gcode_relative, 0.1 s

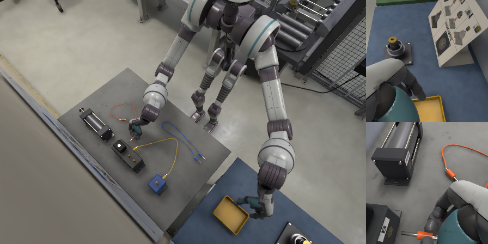R 804 -63 884, 53 31 -79, -10 -90 -41, 1, tips 26 41 134, 28 69 136, 9 56 80. L 746 648 1148, 45 -31 -84, 14 -90 41, 50, tips 21 -10 153, 21 -106 155, 9 -55 93. Base. Camera 997 446 2110, -35 -26 -90, -67 74 5

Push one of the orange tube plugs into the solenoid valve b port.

T1 G91 G1 X6.1 Y0.3 Z-0.4 A0.0 B0.0 C0.0 S0.0
T2 G91 G1 X0.0 Y0.0 Z0.0 A0.0 B0.0 C0.0 S50.0
